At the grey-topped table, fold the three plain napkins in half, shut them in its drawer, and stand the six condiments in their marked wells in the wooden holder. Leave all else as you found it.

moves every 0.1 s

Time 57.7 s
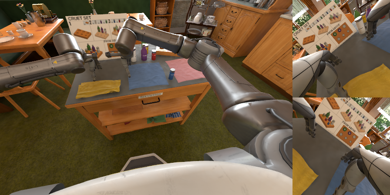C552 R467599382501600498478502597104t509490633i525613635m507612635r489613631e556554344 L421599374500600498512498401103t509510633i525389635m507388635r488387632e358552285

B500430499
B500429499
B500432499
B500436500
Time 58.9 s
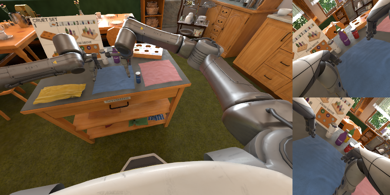C552 R466599382501600498478502597104t509490633i525613635m507612635r489613631e559554345 L421599374500600498512498401103t509510633i525389635m507388635r488387632e361552285

hold
hold
hold
hold
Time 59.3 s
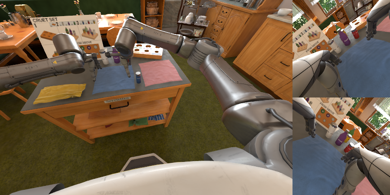C552 R466599382501600498478502597104t509490633i525613635m507612635r489613631e558554345 L421599374500600498512498401103t509510633i525389635m507388635r488387632e361552285

hold
R502506500 L500506500
R503512501 L500512501
R503515502 L500515501
R503513502 L500514500
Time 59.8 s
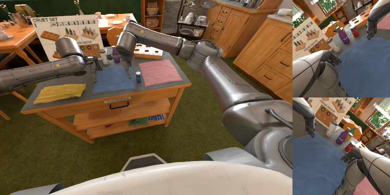C552 R467603383501600498478502597104t509490633i525613635m507612635r489613631e559556344 L421603375500600498512498401103t509510633i525389635m507388635r488387632e361554285

R503512501 L500512500501499500500
R503510500501500501500 L500510500
R502508500 L500508500
R502507500 L501506500
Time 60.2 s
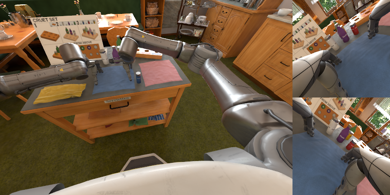C552 R467608384500600499478501597104t509490633i525613635m507612635r489613631e560559344 L420608375500600499512499401103t509510633i525389635m507388635r488387632e361557285

R501505500 L501505499
R501504499 L501504499
R501502499 L501503499
R501502499 L501502499
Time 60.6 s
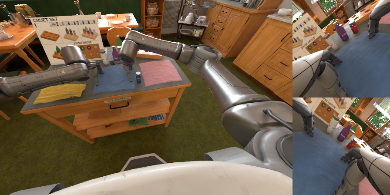C552 R468610384500600499478501597104t509490633i525613635m507612635r489613631e560560344 L420610375500600499512499401103t509510633i525389635m507388635r488387632e362559285

R501501499 L501501499
R501501499
hold
Rm500500501
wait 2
